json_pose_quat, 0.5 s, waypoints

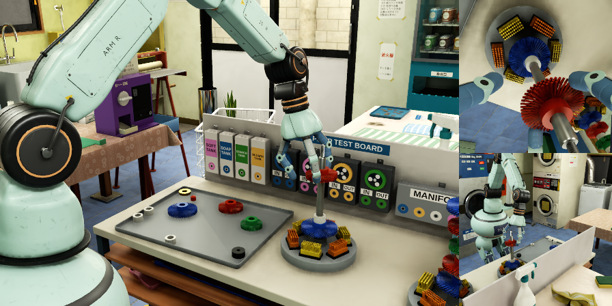R 511 -238 957, 3 -26 -96, 13 -95 27, 77, tips 0 -46 147, 41 23 146, -40 23 146. Base. Camera -434 -653 1359, 78 53 -33, 56 -83 -2
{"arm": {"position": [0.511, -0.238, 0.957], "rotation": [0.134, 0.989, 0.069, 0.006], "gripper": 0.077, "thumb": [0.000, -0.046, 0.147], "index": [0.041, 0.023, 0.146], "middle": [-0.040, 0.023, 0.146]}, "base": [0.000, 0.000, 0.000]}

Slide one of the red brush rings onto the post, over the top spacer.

{"arm": {"position": [0.511, -0.237, 0.880], "rotation": [0.188, 0.980, 0.068, 0.012], "gripper": 0.062, "thumb": [0.000, -0.046, 0.146], "index": [0.027, 0.021, 0.145], "middle": [-0.028, 0.021, 0.145]}}
